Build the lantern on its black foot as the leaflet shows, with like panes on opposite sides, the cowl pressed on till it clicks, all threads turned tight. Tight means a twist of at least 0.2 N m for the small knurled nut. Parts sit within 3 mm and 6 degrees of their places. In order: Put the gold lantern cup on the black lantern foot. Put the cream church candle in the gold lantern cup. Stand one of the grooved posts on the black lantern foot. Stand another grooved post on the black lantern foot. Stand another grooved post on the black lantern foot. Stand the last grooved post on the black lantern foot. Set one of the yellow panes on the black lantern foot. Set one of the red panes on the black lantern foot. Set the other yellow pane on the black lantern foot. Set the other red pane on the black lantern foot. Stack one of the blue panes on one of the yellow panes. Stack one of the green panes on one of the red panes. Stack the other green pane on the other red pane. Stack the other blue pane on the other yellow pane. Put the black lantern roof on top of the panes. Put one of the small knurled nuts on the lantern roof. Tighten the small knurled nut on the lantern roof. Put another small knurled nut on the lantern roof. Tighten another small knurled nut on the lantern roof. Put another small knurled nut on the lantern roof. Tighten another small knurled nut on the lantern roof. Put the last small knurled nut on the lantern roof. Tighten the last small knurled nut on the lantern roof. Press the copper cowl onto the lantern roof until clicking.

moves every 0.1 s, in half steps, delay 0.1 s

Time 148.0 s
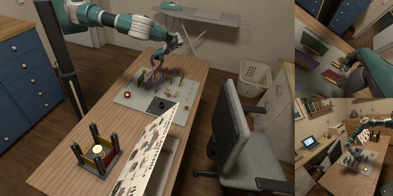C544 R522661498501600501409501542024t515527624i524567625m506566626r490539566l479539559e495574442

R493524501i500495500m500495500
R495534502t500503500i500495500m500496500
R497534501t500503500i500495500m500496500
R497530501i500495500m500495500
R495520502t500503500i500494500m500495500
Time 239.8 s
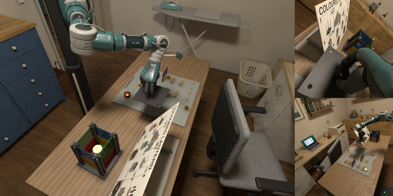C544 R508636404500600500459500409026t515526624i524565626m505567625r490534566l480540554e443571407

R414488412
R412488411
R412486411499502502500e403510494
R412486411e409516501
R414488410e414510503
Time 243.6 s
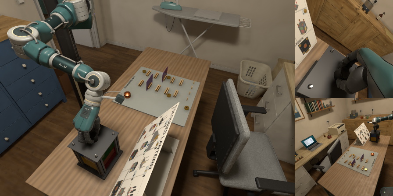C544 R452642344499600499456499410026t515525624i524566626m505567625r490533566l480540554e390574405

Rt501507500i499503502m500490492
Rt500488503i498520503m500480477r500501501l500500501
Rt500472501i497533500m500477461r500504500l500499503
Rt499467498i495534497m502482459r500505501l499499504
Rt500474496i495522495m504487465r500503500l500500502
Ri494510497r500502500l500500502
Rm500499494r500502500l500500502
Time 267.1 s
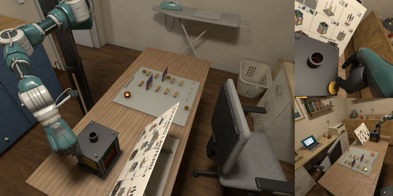C544 R437643330500600499568499427011t517531623i515570625m506544573r491533567l479539557e371581414

R481500531
R496500536
R508502535
R506504529502498501500
R499504520
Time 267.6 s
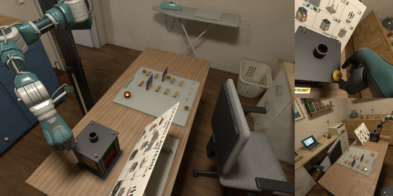C544 R433643337500600499568500427018t512523624i515570625m506544573r491533567l479539557e365579418

R494502508
R496500505
hold
hold
Rt501502500i500497500m500500501r499507499l500500502
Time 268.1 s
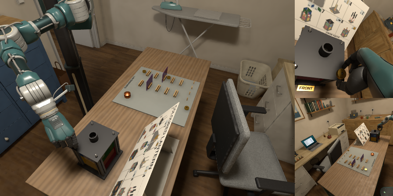C544 R433644338499600500569500427019t514523624i515570625m506544573r491533567l479539557e364580418

R503498504497500501500t501504500i500495500
Rt501504500
Rt500504500i500495500
Rt500504500i500500499
Rt500502500i500495499
Rt501510497i502488496m500500498r500501498l500500498
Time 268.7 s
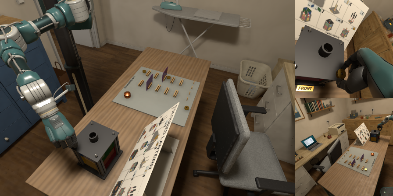C544 R433644338499600499569500427013t515527624i515567626m506544574r490540566l479539559e364579419

R501498503t502516495i503480494m500500497r500500497
Rt502518494i503479493m500500497l501500497
R502498505500502500500m500500497r500500497
R502498505500510500500t501512497i502486496m500500497r500500497l501501498
R502498505500520500500t501506499i501491498m500500497r500500497l500500498
R502498505500532500500t502508498i502489497m500500497r500500497l500500498e504488495
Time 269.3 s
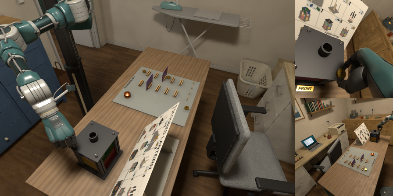C544 R433644338499600499567500425011t515529624i515565625m507544570r490540562l479540556e364579419

R502500505500540500500t502511497i502486496m500500497r500500497l500500498
R503500504500548500500t503513496i502484495m500500497l500501498
R503500504500552500500t504515496i502483495m500500497r500501498l500501498
R503498504500548500500t505516495i503481494m500500497l500501498
R501498503499536502500t505517495m500501498r500501498
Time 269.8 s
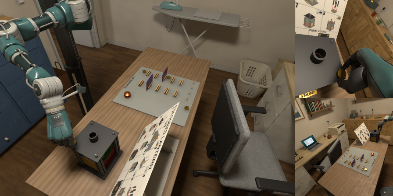C544 R433644338500600499535500406010t513529624i515564625m507544565r490540559l479540553e365575417

R501498503499520502500r499501499l500501499
R500498504500508500500t506518495r499501499
hold
hold
R503500504500510500500t508528489i503472487r500502500e509512495
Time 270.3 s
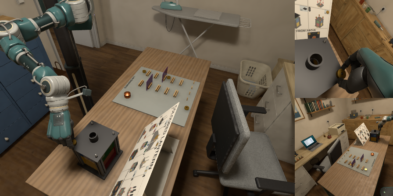C544 R433644338500600499518499402010t513529624i517564625m507545563r490541557l478542551e366575416

R503500504500520500500t510538481i506462479
R503500504500524500500t510539480i506461478r500501499
R502498505501524503500t510540480i506460478
R501498503501524503500t511540480r500500499
R501498503500524500500
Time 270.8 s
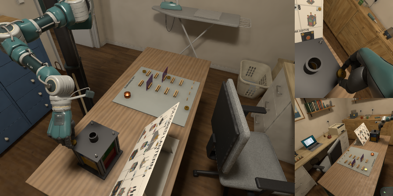C544 R433644339499600500502500400008t512531623i516563625m507545563r490543556l478542551e368576415

R500498504500524500500
R501500503500524500500
R501500503500524500500
R501498503500524500500
R501498503500524500500
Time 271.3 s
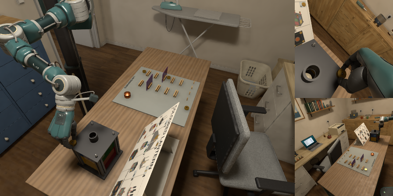C544 R433644339499600500481500402008t512531623i516563625m507545563r490543556l478542551e372576413

R501498503500524500500t513540479
R501498503500524500500
R501498503502524501500
R501498503502524501500
R503498504500524500500
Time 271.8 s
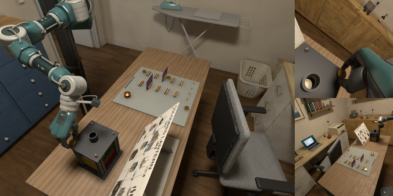C544 R433644339500600500460500408008t512531623i516563625m507545563r490543556l478542551e376576411

R501498503500524500500
R501498503500524500500e525512490
R500498504500524500500t515540479i508461478
R500498504500524500500
R503498504500524500500
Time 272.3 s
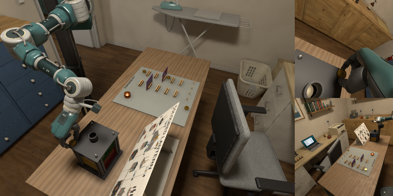C544 R433644339500600500442500419008t511531623i516563625m507545563r490543556l478542551e381578409

R503498504502526501500
R503498504502526501500
R500498504500524500500
R500498504500524500500
R502498505500524500500
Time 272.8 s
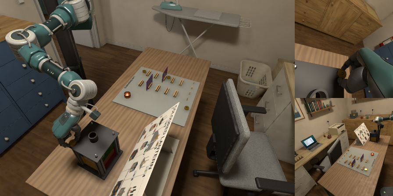C544 R433644339500600500426500433009t513531623i515563625m507545563r490543556l478542551e386578407

R503498504500518500500t515540478i509461479
R503498504500512500500
hold
hold
Rt513531487i506469486
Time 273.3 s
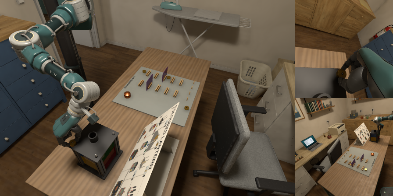C544 R433643339500600500418500443009t512530624i516564625m507545563r490543556l478542551e390578405

R500496504t505511497i502489497
Rt500499500i500501500
R502494505t500499500i500501500
R500482504t500498500i499502500
R501468503i500501500
R503448504t501493500i500504500m500500502r500499501l500499501
R505432507499498502500t502489501i500510500m500499505r500497503l500500503
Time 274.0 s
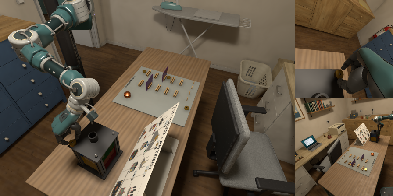C544 R434637339500600500417500444014t512527624i516568626m507545563r490542556l478542551e389577406

R524426518499492502500t502488501i499511500m500500506r500498506l500499503
R546432533500484500500t502492501i500507500m500500506r500499504l501498506e513496495
R575462552500474500500i500503500m500500506r500500503
R594496563500468500500t501499500r500500502l500500503
R605518568500466500500m499499503r500500502l500500502
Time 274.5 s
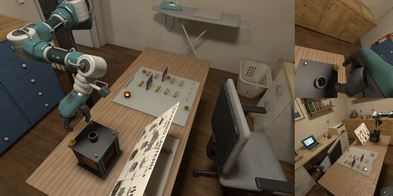C544 R445624347500600500426500432030t514515625i515578626m507544572r490540562l479539557e390576405

R608524570500464500500r500500502l500500502
R606524571500464500500r500500502
R603524572500464500500r500500502e560502491
R604524570500464500500r500500502
R604524570501464498500
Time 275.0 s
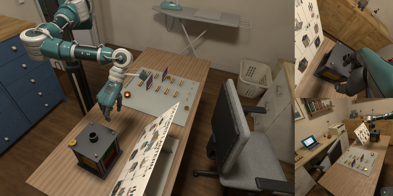C544 R474631365499600500452499412030t515516625i515578626m506543574r490540565l478539559e403575403

R604526570501466498500
R604524570500466500500
R602524569500464500500
R602522569501464498500
R601522571501464498500
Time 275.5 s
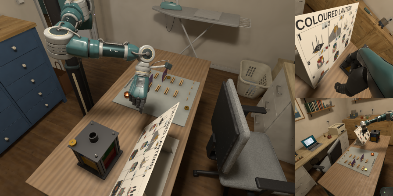C544 R503638383499600499483499401030t515516625i515578626m506543574r490540566l478539559e423573402

R601524571500464500500
R602524569500464500500
R602522569501464498500
R600522568501464498500e582500533
R600524568499466497500e585500541
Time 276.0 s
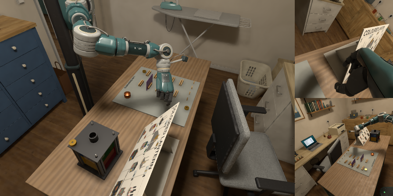C544 R531644401499600500516500401030t515516625i515578626m506543574r490540566l478539559e446573408

R600524568499466497500e582506546
R596530568500466500500e580514551
R585542559500470500500e568520553
R571554550501474498500e562526552
R553566537499480497500
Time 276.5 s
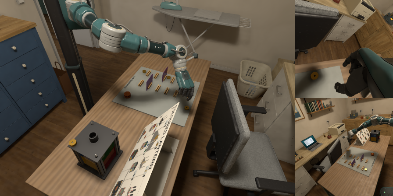C544 R557653417499600499545500411030t515516625i515578626m506543574r490540566l478539559e467575421

R536572526499486497500
R521574517501492498500
R509570509
R501556503
R497538501
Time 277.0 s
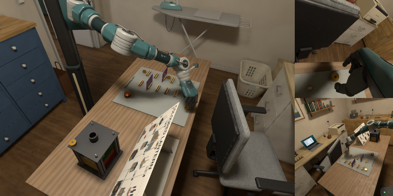C544 R565672423499600499553500415030t515516625i515578626m506543574r490540566l478539559e477585432

R497516501
hold
hold
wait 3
R493496501
hold
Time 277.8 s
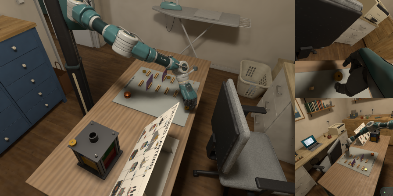C544 R565676422500600499553499415030t515516625i515578626m506543574r490540566l478539559e478588433

hold
hold
R496510503500498500500t500502500i500498500
R496522503t500505500i500495500
R495528502t500505500i500495500
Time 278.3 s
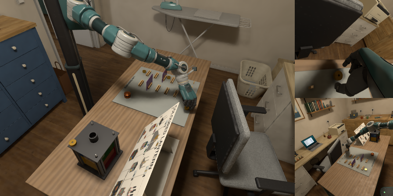C544 R565678422500600499554499416029t515516625i515577626m506543574r490540566l478539559e478588433

R495524502t500505500i500494500
R496514503t500504500i499494500
R498504504t500504500i499494500
Rt500504500i500494500
Rt500505500i500493500
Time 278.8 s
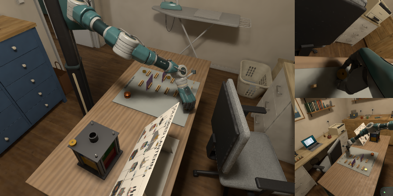C544 R565682422500600499554499416018t515523625i515569626m506543574r490540566l478539559e478592435

Rt500505500i501493500
Rt500505500i500495500
Rt500501499i500497499
Rt500507498i501491497r500500499
Rt501513496i502485495m501500497r500500497l501500497
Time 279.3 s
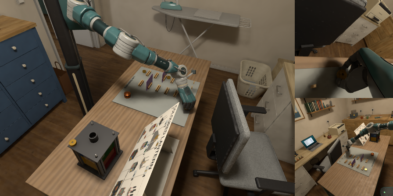C544 R565682422500600499554499416012t515527625i515564626m506543574r490540566l478539559e478592435

Rt502519495i503482494
Rm500500497r500500497
Rm500500497r500500497l501500498
Rm500500497r500497499l500500498
hold
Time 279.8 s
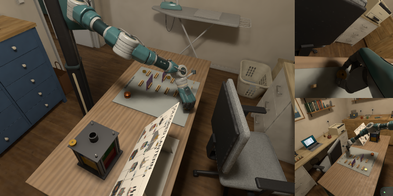C544 R565682422500600499554499416010t515528624i516562625m506543570r490540562l479539556e478592435

hold
Rr500498501
Rr500499502
Rr500499502
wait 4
R497484501e502488501
R497466501
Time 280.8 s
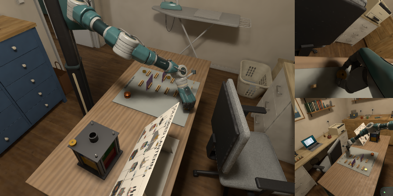C544 R565682422500600499554499416010t515528624i516562625m507543568r490536564l479539555e479591435

R497436501
R496410503
R497386501
R496376503e483444472
R498370504499500502500e484442479
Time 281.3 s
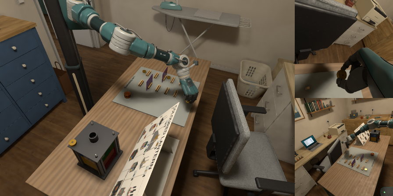C544 R565664422500600499554499416010t515528624i516562625m507543568r490536564l479539555e475582429

R497368501
R491370496499498502500
R479376488498496499500
R457390470498492499500
R432412452500490500500
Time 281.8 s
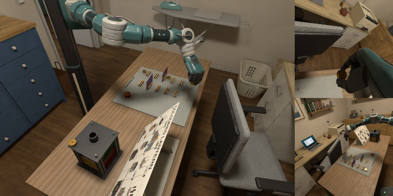C544 R563630421500600498555499416010t515528624i516562625m507543568r490536564l479539555e468569421

R411444435500486500500
R401472428500484500500
R398490427499484502500
R400496427500482500500
R398498427500482500500
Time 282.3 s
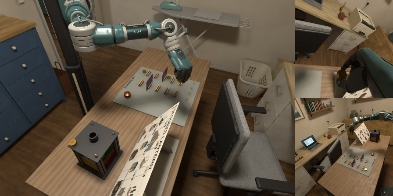C544 R540617404500600498565498424010t515528624i516562625m507543568r490536564l479539555e442569406

R396500426500484500500e384532482
R397500424499484502500e391538492
R399500425499484502500e396536499
R399498425500482500500e399534507
R396500426500482500500
